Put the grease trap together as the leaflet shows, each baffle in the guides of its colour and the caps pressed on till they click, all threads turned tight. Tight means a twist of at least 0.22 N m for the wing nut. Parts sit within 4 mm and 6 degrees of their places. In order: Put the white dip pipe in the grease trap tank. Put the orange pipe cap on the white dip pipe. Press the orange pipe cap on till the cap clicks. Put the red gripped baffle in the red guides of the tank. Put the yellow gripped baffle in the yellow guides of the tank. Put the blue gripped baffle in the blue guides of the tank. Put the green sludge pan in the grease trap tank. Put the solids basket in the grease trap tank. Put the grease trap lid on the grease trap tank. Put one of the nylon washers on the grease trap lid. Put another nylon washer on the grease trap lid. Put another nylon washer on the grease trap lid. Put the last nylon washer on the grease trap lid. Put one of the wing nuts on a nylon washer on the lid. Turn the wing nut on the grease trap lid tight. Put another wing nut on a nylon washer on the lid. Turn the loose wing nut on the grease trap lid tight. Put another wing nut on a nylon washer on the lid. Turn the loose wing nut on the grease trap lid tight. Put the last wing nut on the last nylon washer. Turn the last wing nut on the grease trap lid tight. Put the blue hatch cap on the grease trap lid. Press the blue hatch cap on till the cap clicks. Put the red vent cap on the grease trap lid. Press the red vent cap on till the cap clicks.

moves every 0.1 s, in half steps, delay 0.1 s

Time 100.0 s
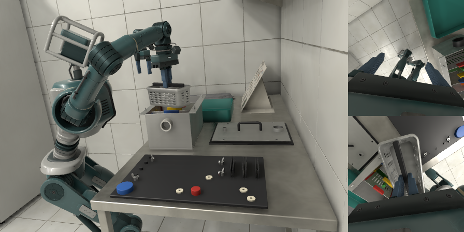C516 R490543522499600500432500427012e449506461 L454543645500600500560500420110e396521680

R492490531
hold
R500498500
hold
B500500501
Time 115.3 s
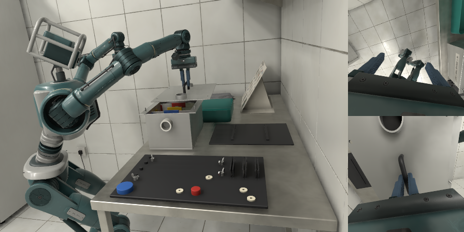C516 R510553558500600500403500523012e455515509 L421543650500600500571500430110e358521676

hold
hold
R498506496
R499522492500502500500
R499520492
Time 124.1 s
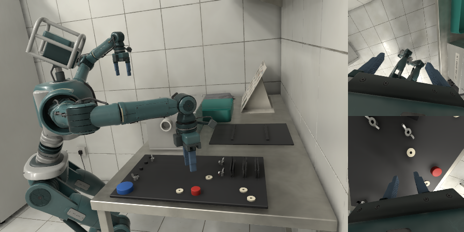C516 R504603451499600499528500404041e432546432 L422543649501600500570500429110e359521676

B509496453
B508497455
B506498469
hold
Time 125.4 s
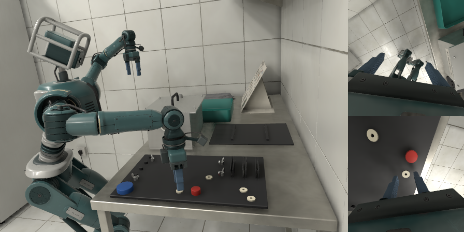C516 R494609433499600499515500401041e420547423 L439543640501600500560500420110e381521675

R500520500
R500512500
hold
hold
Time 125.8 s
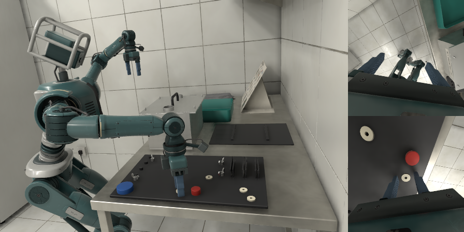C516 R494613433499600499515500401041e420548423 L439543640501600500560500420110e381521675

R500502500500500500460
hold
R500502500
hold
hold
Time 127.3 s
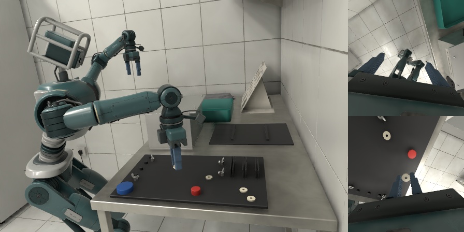C516 R494589434500600500529500404022e420542423 L439543640500600500560500420110e381521675

R491396574500476500500
R488422598500476500500
R486448617500478500500
R485474627500478502500e528468529
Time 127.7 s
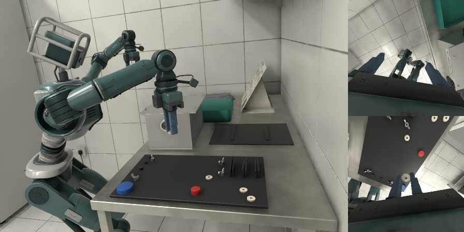C516 R492566451500600500546500411022e425533429 L439543640500600500560500420110e381521675

R484490633500476502500e530468533
R484498635500478500500e535472536
R482502633502478500500e539474542
R482502635502478500500e542472549
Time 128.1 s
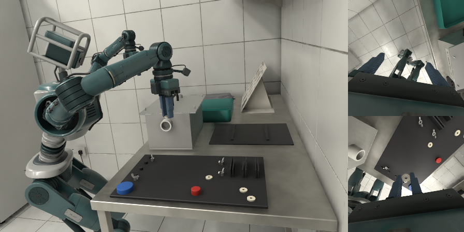C516 R489563475499600499559499419022e430528434 L439543640500600500560500420110e381521675

R484502635502476500500e546470561
R484502635502476500500e547470569
R484502633502478502500
R484500633502478500500
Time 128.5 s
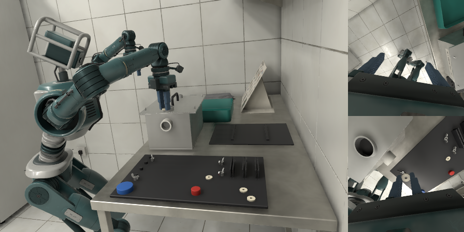C516 R486563503500600499571500430022e439522446 L439543640500600500560500420110e381521675

R484500633502478500500
R484500633500476500500
R484500635500476500500e533480607
R482500635502478500500e525484610
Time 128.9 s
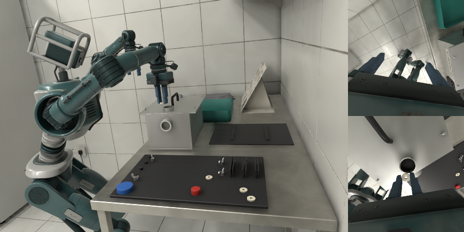C516 R483563531499600500582500443022e449517465 L439543640501600500560500420110e381521675

R483500631502478500500e518490613
R484500633502478500500
R484500633500478500500
R484502633500476498500
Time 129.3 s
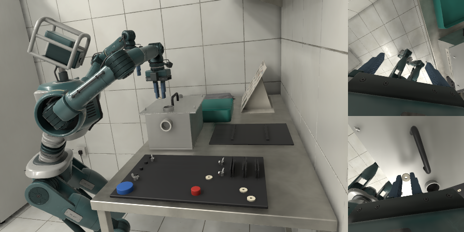C516 R479563563499600500591501458022e453516496 L439543640500600500560500420110e381521675

R483506629502478498500
R486508604502482500500
R491510576502486500500
R497508543
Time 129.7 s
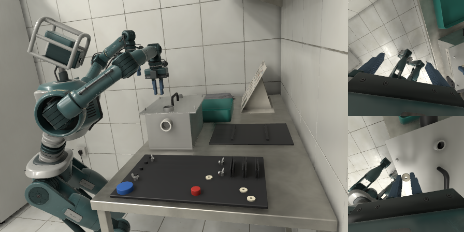C516 R475564587499600500596501472022e451519518 L439543640501600500560500420110e381521675

R499508522500496498500
R501504508
hold
hold
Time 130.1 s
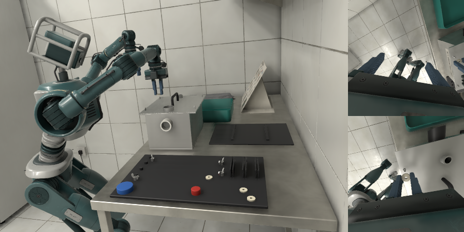C516 R475566592500600500597500475022e450520521 L439543640501600500560500420110e381521675

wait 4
R500500498
hold
hold
hold
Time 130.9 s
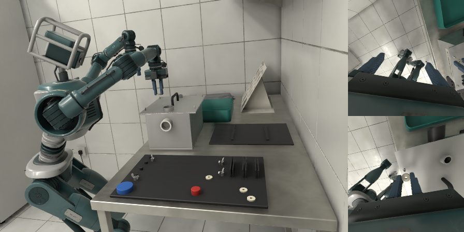C516 R475566591500600500597500475022e450520521 L439543640500600500560500420110e381521675

R503506512
R504510520
R502512518500500502500
R501510506
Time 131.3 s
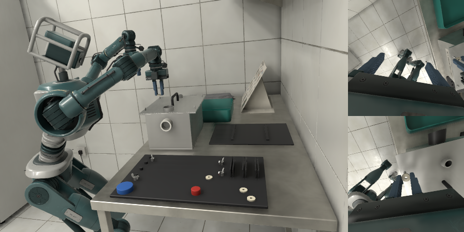C516 R476567594499600500597501475022e449522524 L439543640500600500560500420110e381521675

R500510500
R500508500
R500508500
R500508500
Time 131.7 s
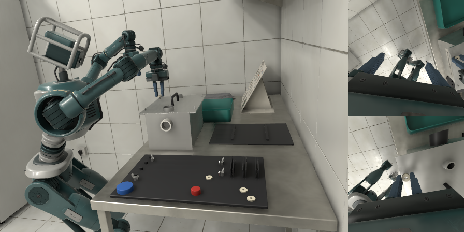C516 R476569594499600500597501475022e450523524 L439543640501600500560500420110e381521675

hold
hold
hold
hold
R500506500
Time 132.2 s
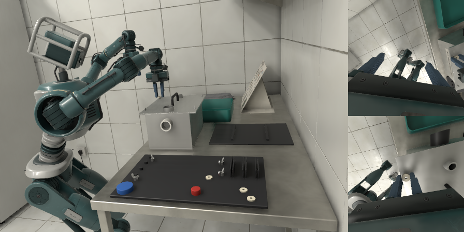C516 R476570594499600500597501475022e450523524 L439543640501600500560500420110e381521675

R500510500
R502514500
R502512500500500500510
R500508498500500500509
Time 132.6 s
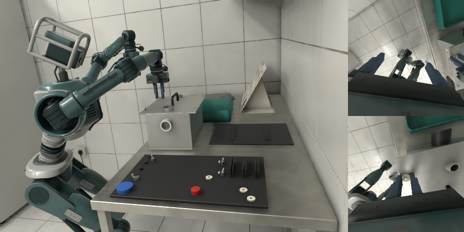C516 R476572594499600500597501475022e450524524 L439543640501600500560500420110e381521675

R500502498
hold
hold
hold
R502476498
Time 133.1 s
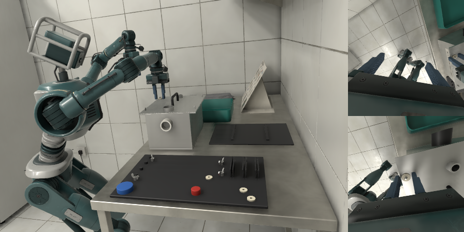C516 R476572594499600500597501475031e451524523 L439543640501600500560500420110e381521675

R503448494500504500510
R509420473500510500500
R516412446500518500500
R528432412500522500500
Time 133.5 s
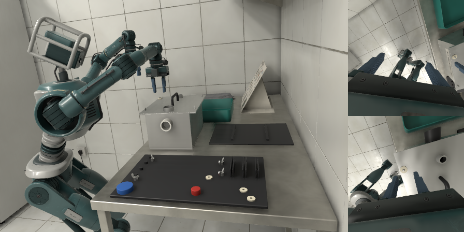C516 R478558588499600500595501468041e449518520 L439543640501600500560500420110e381521675

R533464391500522500500e516468399
R538488379500522500500e517478387
R538496377500522500500
R538500377500522500500
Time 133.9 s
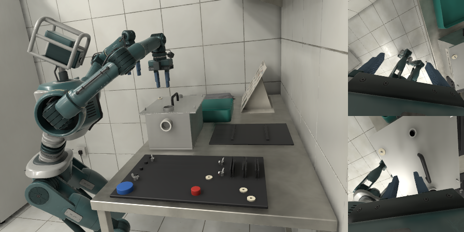C516 R484553568499600501589501455041e451513504 L439543640501600500560500420110e381521675

R538500379500522500500
R538500377498522500500
R538500379498520500500
R538500377498522500500
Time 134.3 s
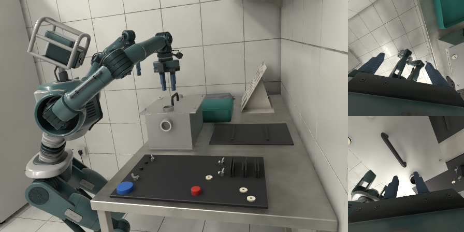C516 R492553542499600501581501442041e452514482 L439543640501600500560500420110e381521675

R538500377500522500500e483508424
R538500379500522500500e480508430
R538500379500522500500
R538500379498522500500
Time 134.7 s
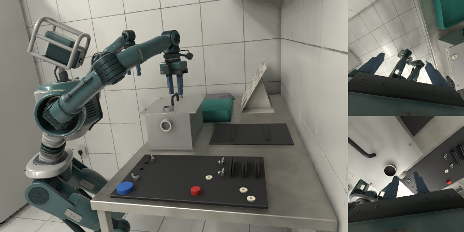C516 R500553513499600501570501428041e448517462 L439543640501600500560500420110e381521675

R538500379498522500500
R538502379498520500500
R538502379500520500500
R538502377500522500500
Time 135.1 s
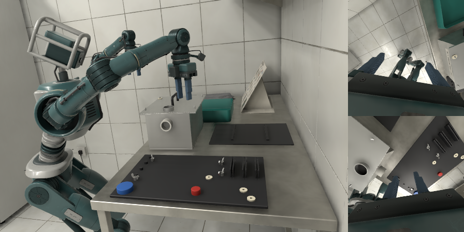C516 R507554491499600500560501420041e445520455 L439543640501600500560500420110e381521675

R538506377498522500500e494508485
R536520383498522500500
R535536389500522498500
R531566404500522498500
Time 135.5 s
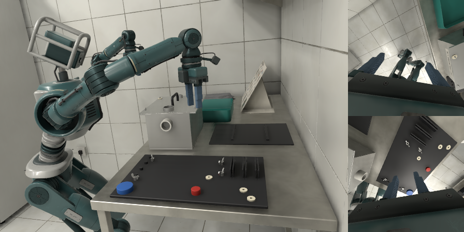C516 R514557465499600500546501411041e444523451 L439543640501600500560500420110e381521675

R525590420498522500500
R518608446498522500500
R510618469500522500500
R504626485500522498500
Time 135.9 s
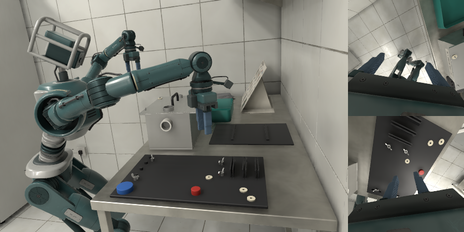C516 R519579450499600500529501404041e445534445 L439543640501600500560500420110e381521675

R502622496500520498500
R500600502500516500500
R500574502500512500500e502520496
R500544502500508500500
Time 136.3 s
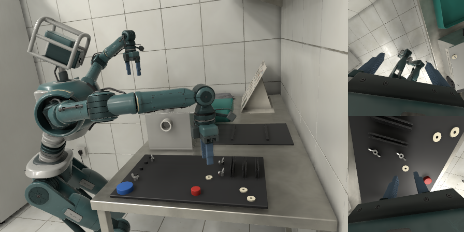C516 R519601449499600500517500401041e444542442 L439543640500600500560500420110e381521675

R498524500
R500510500500502500500
R500504500
hold
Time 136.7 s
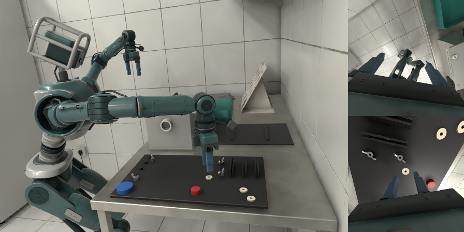C516 R519604449499600500515500401041e444543442 L439543640501600500560500420110e381521675

hold
hold
R500522500
R500544502
R500550500
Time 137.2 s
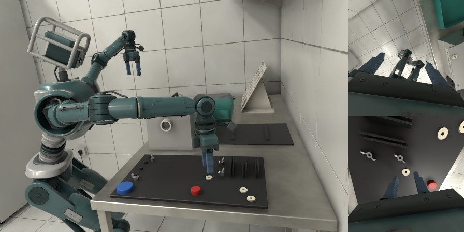C516 R519607449499600500515500401041e445543442 L439543640501600500560500420110e381521675

R500536500
R500520500
R500510500
R500504500
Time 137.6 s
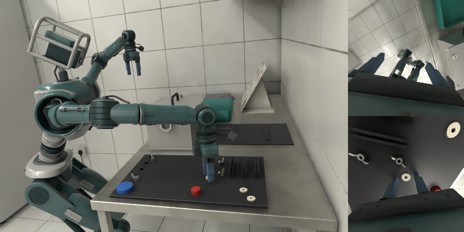C516 R519613450499600500515500401040e445546442 L439543640501600500560500420110e381521675

hold
R500504500500500500460
hold
hold
hold
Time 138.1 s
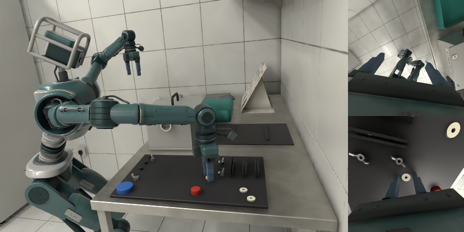C516 R519613450499600500515500401024e445546442 L439543640501600500560500420110e381521675

hold
hold
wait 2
R500478500500494500500
R500450500500486500500
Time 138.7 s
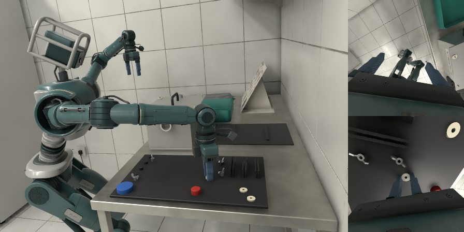C516 R519613450499600500515500401021e445546442 L439543640501600500560500420110e381521675

R500410500500480500500
R500388500500474500500
R497376506500472500500
R491378513500470500500
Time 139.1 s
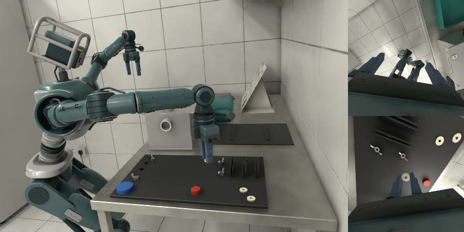C516 R518591450500600500533500406021e444538442 L439543640500600500560500420110e381521675

R481384530500470500500
R469394548500472502500e487450508
R454416568500472502500
R444436583500472500500
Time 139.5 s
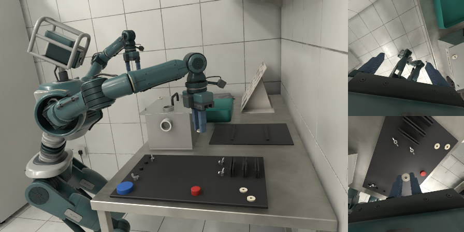C516 R514571457499600500550500413021e442531443 L439543640500600500560500420110e381521675

R437464594500470500500
R434480601500470502500
R432494603500472502500
R430498605502472502500e494486503
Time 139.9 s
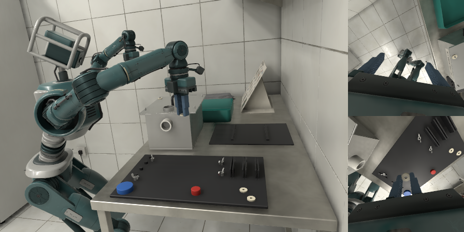C516 R501563477499600499567500426021e438527441 L439543640500600500560500420110e381521675

R430502605502472500500
R430502605502472500500
R430502607502472502500
R432502605500472502500
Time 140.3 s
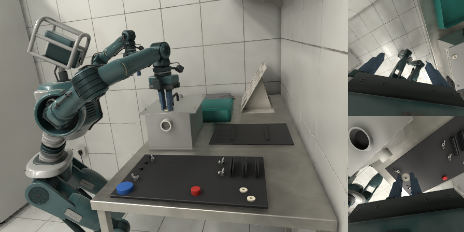C516 R487563499500600500581500441021e438524443 L439543640500600500560500420110e381521675

R430502605500470502500e519474542
R432502605502470502500e520472548
R430502605502472502500e521472556
R434506601502474500500
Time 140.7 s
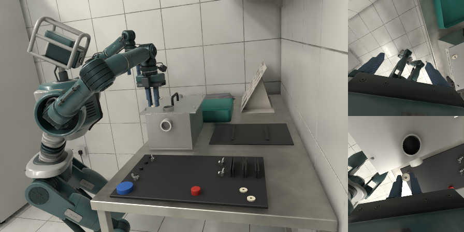C516 R473563521499600500592501460021e442519451 L439543640500600500560500420110e381521675

R446508583500476500500
R461508561500482500500
R476510535502490502500
R488510518502494502500
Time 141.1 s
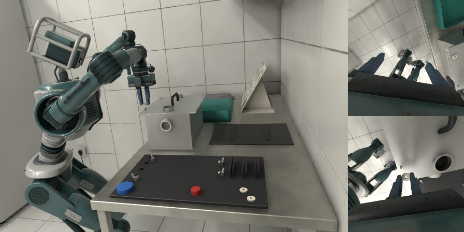C516 R462565537500600500597500474021e447515464 L439543640500600500560500420110e381521675

R497506506
hold
R500500500
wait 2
R503504512
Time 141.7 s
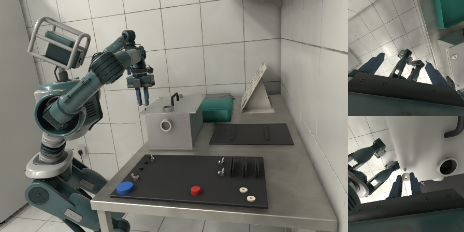C516 R461566538499600500597501476021e447515464 L439543640501600500560500420110e381521675

R505510522
R504512518
R503510508
R500508500
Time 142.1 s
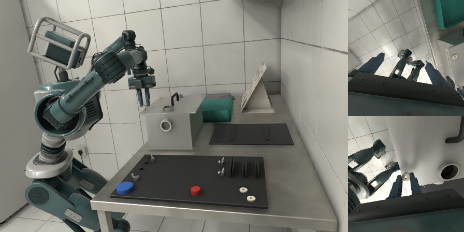C516 R462568541499600500597501475021e449516467 L439543640500600500560500420110e381521675

R500508500
R500508500
R500508500
hold
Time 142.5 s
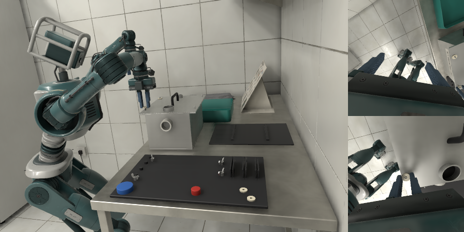C516 R462569541499600500597501476021e449516467 L439543640500600500560500420110e381521675

hold
R500500500
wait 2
R500506500
R500510500
R500512500
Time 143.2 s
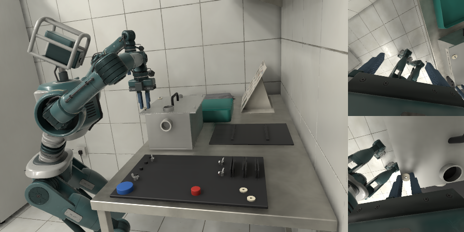C516 R462570541499600500597501476021e449516467 L439543640501600500560500420110e381521675

R500510500500500500510
R500508500
hold
hold
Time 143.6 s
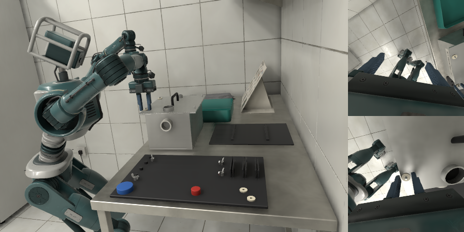C516 R462572541499600500597501476031e450517467 L439543640501600500560500420110e381521675

hold
hold
R502476498500502500500
R505454489500508500510e483478494
R519456455500526500500
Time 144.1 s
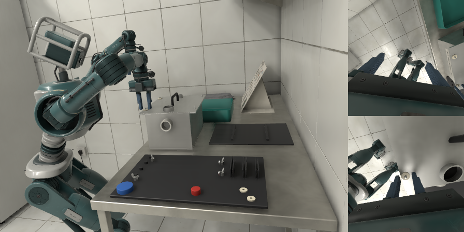C516 R462569541499600500597501474031e449517467 L439543640500600500560500420110e381521675

R537478419500544500500
R546506398500554500500
R549526391500558500500
R547538392500558500500e467532425
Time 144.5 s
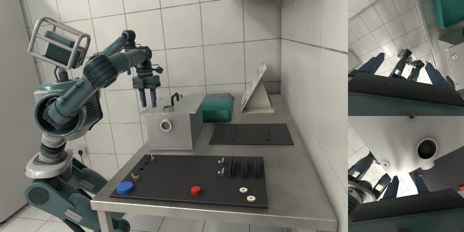C516 R470566524499600501584501446040e444517456 L439543640500600500560500420110e381521675

R549540391500556500500e466532434
R548538394498554500500e467534442
R549540391498556500500e470536449
R549540391498556498500
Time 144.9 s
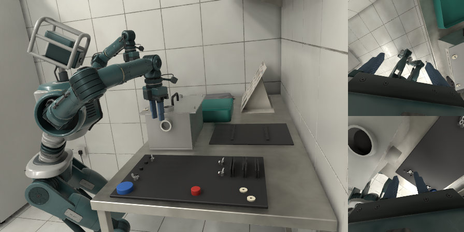C516 R481576498499600500551501414040e435526439 L439543640500600500560500420110e381521675

R549538391500556498500
R548538394500556500500
R547540392498556500500
R549540391498556500500e486522482
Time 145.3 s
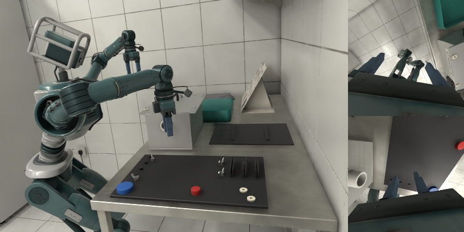C516 R491584475499600500513500401040e430533432 L439543640501600500560500420110e381521675

R549540391500556498500e490518487
R550540393500556498500e497516492
R548542394498556500500
R548544396498556500500
